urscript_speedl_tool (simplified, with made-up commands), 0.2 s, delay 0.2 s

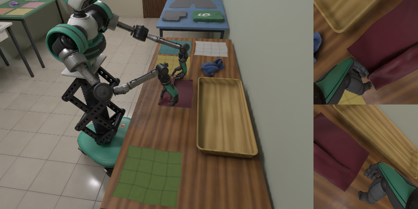R 35 827 982, -37 93 5, 92 37 -15, 50, tips 15 15 124, 21 79 125, 4 80 125, -13 79 122, -28 82 109. L 102 867 1289, -68 72 11, -71 -69 12, 20, tips 15 -29 124, 21 -64 125, 4 -64 126, -13 -65 121, -27 -66 109. Base. Camera 1680, -2 66 75, 100 3 0

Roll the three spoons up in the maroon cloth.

right: speedl(in_tool([0.000, 0.000, 0.000, 0.00, 0.00, 0.00]), a=5)
right: rq_move(123)
right: set_thumb([0.000, 0.000, 0.000])
right: set_index([0.000, 0.000, 0.000])
right: set_middle([0.000, 0.000, 0.000])
right: set_ring([0.000, 0.000, 0.000])
right: set_little([0.000, 0.000, 0.000])
left: speedl(in_tool([-0.071, 0.000, -0.005, 0.13, -0.01, 0.00]), a=5)
left: rq_move(181)
left: set_thumb([0.000, 0.007, 0.000])
left: set_index([0.002, -0.008, 0.000])
left: set_middle([0.000, -0.003, -0.002])
left: set_ring([0.000, -0.009, 0.002])
left: set_little([-0.002, -0.008, 0.000])
set_base([0.000, 0.000, 0.00])
